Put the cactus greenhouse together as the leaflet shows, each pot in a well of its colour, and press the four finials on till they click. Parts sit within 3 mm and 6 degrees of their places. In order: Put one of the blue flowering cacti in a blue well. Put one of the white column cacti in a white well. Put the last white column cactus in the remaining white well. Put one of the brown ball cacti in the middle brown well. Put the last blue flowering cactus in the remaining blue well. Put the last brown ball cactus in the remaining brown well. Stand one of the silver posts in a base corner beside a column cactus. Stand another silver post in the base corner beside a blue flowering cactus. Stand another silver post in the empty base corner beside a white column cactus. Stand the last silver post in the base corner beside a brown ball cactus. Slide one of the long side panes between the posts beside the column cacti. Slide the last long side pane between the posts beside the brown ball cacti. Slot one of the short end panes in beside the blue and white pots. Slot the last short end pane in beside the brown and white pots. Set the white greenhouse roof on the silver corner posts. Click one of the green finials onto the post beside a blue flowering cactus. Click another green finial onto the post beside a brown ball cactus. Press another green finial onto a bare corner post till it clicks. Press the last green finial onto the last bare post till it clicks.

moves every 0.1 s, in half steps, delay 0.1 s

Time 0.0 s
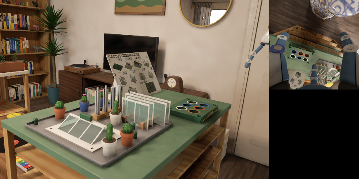C514 R640528487501600500429500430142t500418647i571541647m429541647e696447432

hold
R500494500
R500480500e500482500
R500462500e500464500
R500452500e500454500
R500452500e500456500
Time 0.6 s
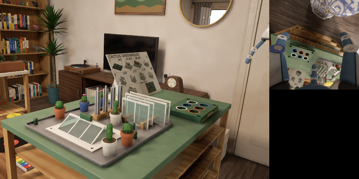C514 R640521487500600500429500430142t500418647i571541647m429541647e697441432

R500460500e500458500
R500474500e499464501
hold
hold
hold
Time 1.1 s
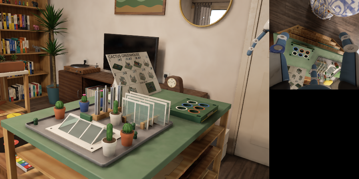C514 R640515487501600499429500430142t500418647i571541647m429541647e696434432

hold
hold
B501501500
B505505501
B510511503
B517518505
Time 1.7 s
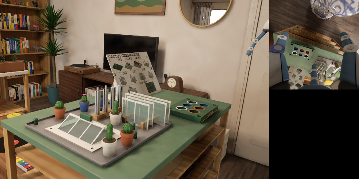C514 R638515487500600500429500429142t500418647i571541647m429541647e693434432

B523525507
B528531509
B533536510
B538541511
B542545512
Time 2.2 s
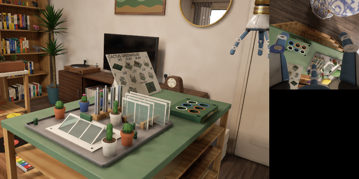C514 R615515484500600500431500427142t500418647i571541647m429541647e670434430

B545548513
B547551514
B548553514
B548553514
B548552514
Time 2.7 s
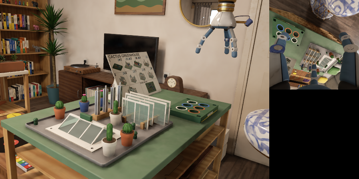C514 R575515478501600500435500424142t500418647i571541647m429541647e632434427

B546550514
B544548513
B541545512
B537541511
B533535510
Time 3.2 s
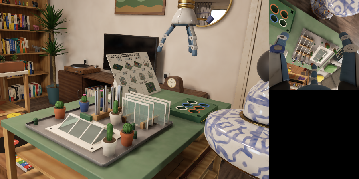C514 R535515469501600500439500421142t500418647i571541647m429541647e599434421

B528529508
B522524506
B516518505
B510510503
hold
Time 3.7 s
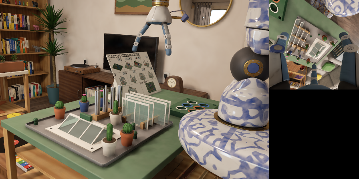C514 R519515464501600500441500419142t500418647i571541647m429541647e583434419

hold
hold
hold
hold
hold
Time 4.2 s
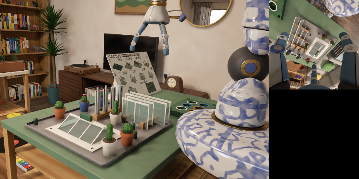C514 R519515465501600500441500419142t500418647i571541647m429541647e583434419

hold
hold
E496502
E476511
E447525
E419538
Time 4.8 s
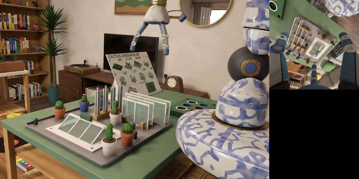C514 R519515465501600500441500419142t500418647i571541647m429541647e583434419

E408543
E419538
E447524
hold
hold
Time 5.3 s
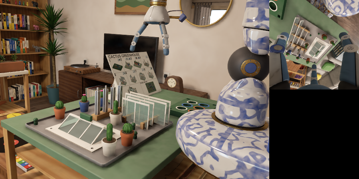C514 R519515465501600500441500419142t500418647i571541647m429541647e583434419

hold
hold
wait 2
R484500523502498501500t500503500i497499500m503498500
R468500548503496502500t500509500i493496500m507496500
R451500569506496501500t500512500i490494500m510494500
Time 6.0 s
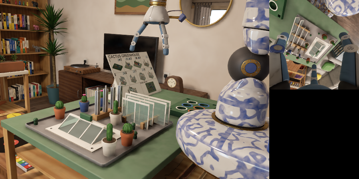C514 R517515468500600500442500419142t500420647i569540647m431540647e578434421

R445500581508496502500t500510500i491494500m509495500
R442500586509494505500t500507500i491495500m509495500
R441500588509494505500t500506500i491495500m509495500
R441500591511494504500t500505500i491495500m509495500
R440500590511494504500t500506500i491495500m509495500
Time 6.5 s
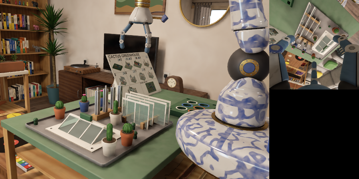C514 R502515490498600506446504416110t500435647i554531647m446531647e559439431

R441502588510494503500t500507500i491495500m509495500
R441504588509494505500t500508500i491495500m509494500
R442514586510494506500t500508500i490494500m510494500
R443528585511494504500t500508500i490494500m510494500
R447546578510494503500t500508500i496498500m505498500
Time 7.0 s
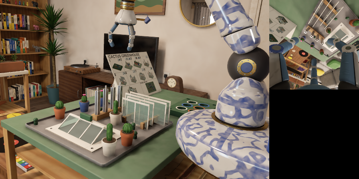C514 R486517513495599514450509414081t500446647i540523647m460523647e542450446

R450562571507496504500t500508500i495497500m505498500
R458576561507496504500t500510500
R465584554507496504500t500503499i493496498m507496498
R469590547507498504500t500513497i482489494m518489494
R470594545507498504500t500502500i499500500m501499500
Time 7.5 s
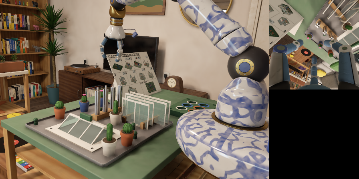C514 R474535530493598518454513412061t500458647i531518646m469518646e531466458

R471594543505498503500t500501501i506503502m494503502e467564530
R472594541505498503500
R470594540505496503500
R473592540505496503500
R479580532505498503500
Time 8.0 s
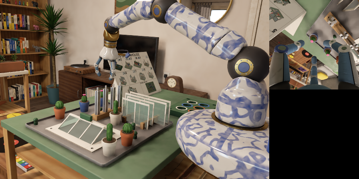C514 R466560541491597522456516412062t500461647i534519647m467519647e523486468

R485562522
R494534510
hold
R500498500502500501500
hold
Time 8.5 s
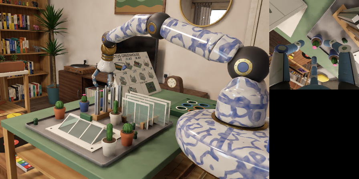C514 R464571545490597524456517412062t500461647i534519647m466519647e522493470

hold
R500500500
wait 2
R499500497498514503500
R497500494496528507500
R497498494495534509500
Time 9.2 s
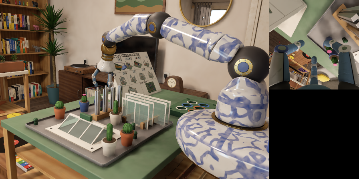C514 R464571545490597524450516415062t500461647i534519647m466519647e522493470

R497498494492536509500
R498498492492536509500
R498500492495536509500
R496498491495536509500
R496498491492536509500
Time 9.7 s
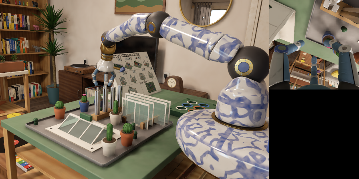C514 R463571543489597522424506436062t500461647i534519647m466519647e521492468

R498498492492538509500
R498498492493538508500
R498500492493536508500
R497500494492536509500
R497498494493536508500
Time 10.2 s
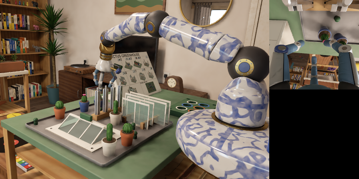C514 R462571540489597520406496465062t500461647i534519647m466519647e520492467

R498498492493536508500
R496500491493536508500
R498498492493536508500
R498498492493538508500
R498498492493538508500
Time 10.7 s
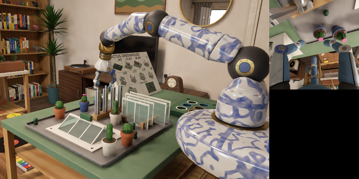C514 R461571538488598518401488499062t500461647i534519647m466519647e519491466

R497500494493536508500
R497500494493536508500
R498498492493536508500
R496498491493536508500
R498498492492536507500e492504491
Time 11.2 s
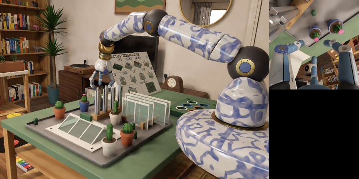C514 R460570536487598517408482534062t500461647i534519647m466519647e518491464

R497498494492536507500
R497500494493536505500
R498500492493538505500
R498500492493538508500
R498500492493536508500
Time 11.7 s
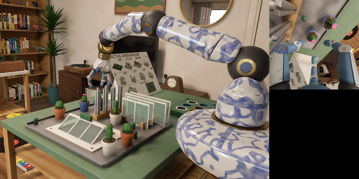C514 R459570534487598514426481564062t500461647i534519647m466519647e517491463

R498506492493534505500
R497512494494530503500
R498510496496518502500
hold
hold
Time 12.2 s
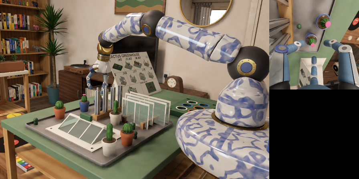C514 R459572533486598513445482581062t500461647i534519647m466519647e516492462

hold
hold
R501520503
R502544504
R502560504
R502562501
